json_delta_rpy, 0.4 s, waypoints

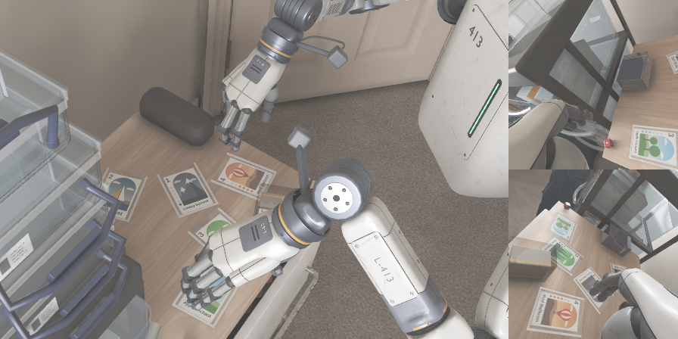R 353 -160 95, -1 0 -100, 81 58 -1, 72, tips 15 5 125, 24 93 126, 6 92 125, -10 40 65, -21 39 59. L 448 147 154, 0 0 -100, -100 0 0, 96, tips 15 12 123, 21 -106 124, 4 -106 125, -13 -107 122, -28 -104 102. Camera 586 525 880, -22 -59 -78, -97 22 11

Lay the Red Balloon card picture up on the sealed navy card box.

{"right": {"position": {"x": 6.6, "y": 31.0, "z": -35.0}, "rotation": {"roll": 0.5, "pitch": -0.1, "yaw": 18.9}, "grip": 0.80, "thumb": {"thumb_x": 0.1, "thumb_y": -4.3, "thumb_z": -0.4}, "index": {"index_x": -0.1, "index_y": -0.4, "index_z": -0.1}, "middle": {"middle_x": 0.0, "middle_y": 0.2, "middle_z": 0.0}, "ring": {"ring_x": 0.0, "ring_y": 0.1, "ring_z": 0.1}, "little": {"little_x": 0.3, "little_y": -0.5, "little_z": 1.3}}, "left": {"position": {"x": 0.0, "y": 0.0, "z": -0.1}}}
